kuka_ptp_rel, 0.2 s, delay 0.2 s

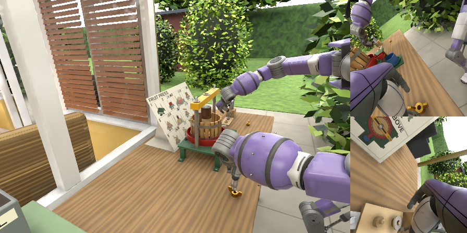R joints 108 58 -107 74 41 -78 68, 514 -540 59, -41 -40 -82, 71 -71 0, 27, tips 15 17 125, 15 76 126, 6 44 74, -10 40 66. L joints 91 47 -75 89 105 -67 -71, 477 136 61, 0 0 -100, 21 98 0, 28, tips 15 -17 124, 15 -76 125, 6 -43 75, -10 -41 66. Torso joints 373. Base. Camera 533 717 529, 23 -90 -37, -97 -24 -4

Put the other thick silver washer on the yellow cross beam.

R: GRIP(27.4)
L: GRIP(27.9)
